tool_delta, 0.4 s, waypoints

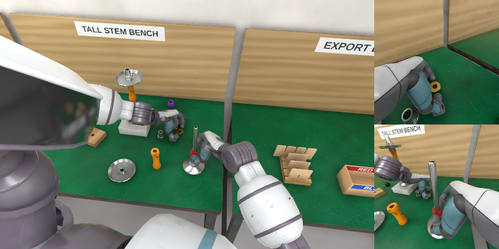R 36 780 582, -57 82 9, 13 -1 99, 15, tips 25 33 133, 26 81 136, 9 56 79. L -25 865 765, 41 90 -15, -37 2 -93, 28, tips 24 -25 133, 24 -92 135, 9 -54 93. Base. Camera 865, 1 73 69, 100 -1 0

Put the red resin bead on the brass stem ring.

R500500500501500499499i500500500m500500500 L501499497500501501493t500495500i501505500m500500500 B500500499
